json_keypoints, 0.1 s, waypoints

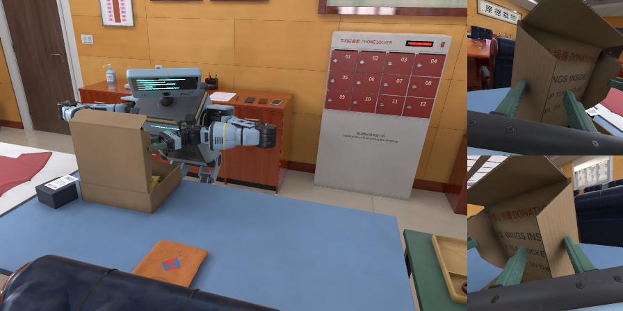R 546 -148 1035, 80 60 0, 60 -80 0, 61. L 539 118 1033, 81 -59 0, -59 -81 -1, 61. Base. Camera 1577 818 1536, -87 -28 -41, -32 95 1
{"right": {"points": [450.1, -220.1, 1034.9, 522.3, -116.1, 1035.2, 570.4, -180.8, 1035.0]}, "left": {"points": [441.4, 188.3, 1032.2, 514.8, 85.0, 1032.4, 562.4, 150.7, 1033.0]}, "base": [0.0, 0.0, 0.000]}

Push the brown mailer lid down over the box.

{"right": {"points": [447.8, -235.8, 1031.9, 504.9, -122.9, 1032.2, 561.3, -180.0, 1032.0]}, "left": {"points": [438.9, 203.0, 1028.2, 497.3, 90.7, 1028.4, 553.4, 148.8, 1029.0]}, "base": [0.2, 0.2, 0.001]}
